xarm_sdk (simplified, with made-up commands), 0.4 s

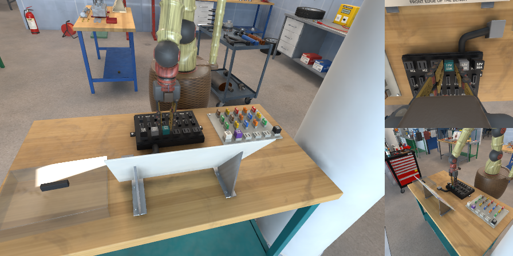R 499 -103 92, 1 0 -100, 13 -99 1, 32. Camera 1174 -133 606, -77 16 -61, 13 99 9
arm.set_servo_cartesian([498.5, -102.6, 92.1, 179.7, -0.7, 7.6])
arm.set_gripper_position(205)

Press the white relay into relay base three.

arm.set_servo_cartesian([498.1, -37.6, 109.2, 179.6, -0.6, 7.7])
arm.set_gripper_position(231)
